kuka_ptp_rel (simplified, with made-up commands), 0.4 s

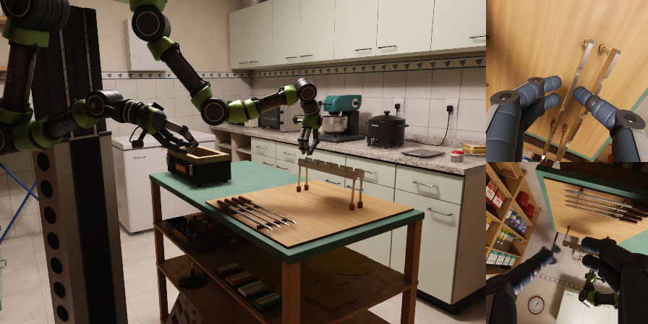R joints -11 -29 141 1 -35 -133, 439 -83 288, 53 59 -60, -84 41 -34, 34, tips 0 -26 146, 12 25 147, -12 25 147. L joints 27 29 79 -21 -88 -137, 583 500 185, -6 -18 -98, 28 94 -19, 14, tips 0 16 145, 12 -15 146, -12 -15 147. Torso joints 792. Base. Camera 1025 -883 440, -46 87 -20, 89 46 -2

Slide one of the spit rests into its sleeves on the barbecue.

R: PTP_REL {A1 -0.02, A2 -0.11, A3 0.10, A4 -0.03, A5 0.05, A6 0.03}
L: PTP_REL {A1 -3.29, A2 11.58, A3 -20.31, A4 1.54, A5 10.02, A6 -3.32}
L: GRIP(14.2)
